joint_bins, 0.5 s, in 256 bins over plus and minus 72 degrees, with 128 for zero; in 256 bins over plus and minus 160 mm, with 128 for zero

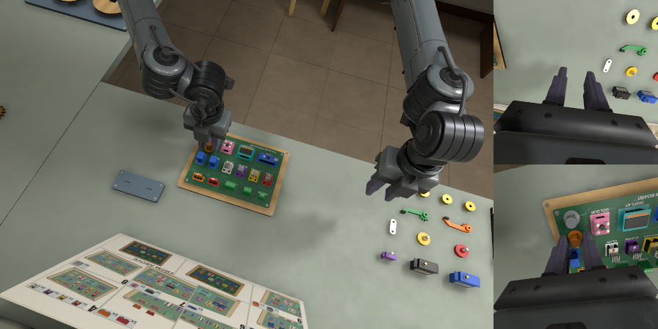R joints -3 21 -42 98 -57 -74 101, 236 -90 41, 0 0 -100, -1 100 0, 25. L joints -26 -7 13 120 -4 -93 -11, 273 299 132, 0 0 -100, 0 100 0, 30. Torso joints 624. Base. Camera 595 62 703, -45 -6 -89, -29 95 8

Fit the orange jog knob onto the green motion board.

104 99 160 146 113 95 130 176 128 128 128 128 128 128 128 81 128 128 128 128
